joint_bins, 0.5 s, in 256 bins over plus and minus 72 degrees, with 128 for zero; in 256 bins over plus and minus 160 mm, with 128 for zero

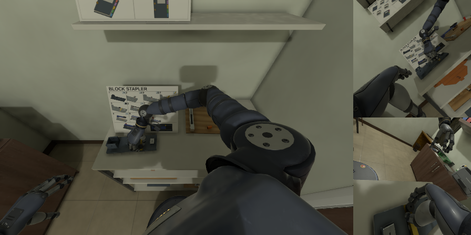R joints 66 38 -93 85 107 -50 -65, 485 -97 845, 0 0 -100, -15 99 0, 27, tips 14 25 125, 24 67 125, 6 68 125, -10 41 60, -22 40 54. L joints 107 81 -145 124 -129 -5 -164, 424 224 957, 28 -32 -91, -58 70 -42, 96, tips 15 12 123, 21 -106 124, 4 -106 125, -13 -107 122, -28 -104 102. Torso joints 760. Base. Head -41 49. Camera 109 -51 1468, 49 -42 -76, -65 -76 0

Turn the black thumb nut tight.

128 119 131 114 134 105 96 77 128 128 128 128 128 128 128 128 128 127 128 130 128 128 130 127 128 129 128 128 128 128 255 128 128 128 128 128 128 128 128 128 128 128 128 128 128 128 128 128 128 128 128 128
